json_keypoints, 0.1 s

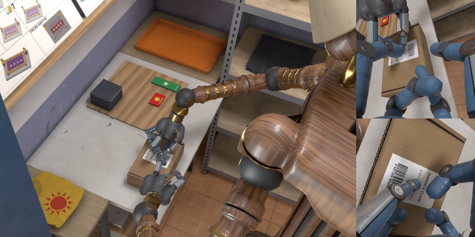R 563 97 97, 0 50 -86, 100 0 0, 15, tips 0 0 178, 34 0 132, 0 35 133, -34 0 133. L 447 194 176, 39 -80 -46, -80 -54 26, 2, tips 0 47 179, 42 0 179, 0 26 114, -12 0 179. Base. Camera -101 901 1555, 38 -53 -76, -75 -65 7
{"right": {"points": [563.0, 36.2, 200.8, 546.0, 96.7, 97.0, 580.6, 96.6, 97.1], "thumb": [0.0, 0.3, 178.3], "index": [33.8, 0.2, 131.7], "middle": [0.2, 34.5, 132.5], "ring": [-34.2, 0.4, 132.6]}, "left": {"points": [400.4, 290.3, 231.2, 438.3, 188.6, 178.9, 455.5, 200.1, 173.3], "thumb": [0.0, 46.9, 179.2], "index": [42.0, -0.1, 178.9], "middle": [0.1, 25.8, 113.7], "ring": [-12.0, 0.0, 178.7]}, "base": [0.0, 0.0, 0.000]}

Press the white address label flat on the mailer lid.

{"right": {"points": [562.3, 36.1, 204.1, 544.9, 96.1, 100.1, 580.6, 96.0, 100.2], "thumb": [0.0, -0.6, 179.4], "index": [33.9, 0.2, 131.7], "middle": [0.2, 34.6, 132.4], "ring": [-34.3, 0.3, 132.5]}, "left": {"points": [400.3, 290.2, 230.9, 438.3, 188.5, 178.6, 455.5, 200.1, 173.0], "index": [41.8, -0.1, 178.9], "middle": [0.1, 25.8, 113.6], "ring": [-12.1, 0.0, 178.7]}, "base": [-0.1, 0.1, 0.000]}
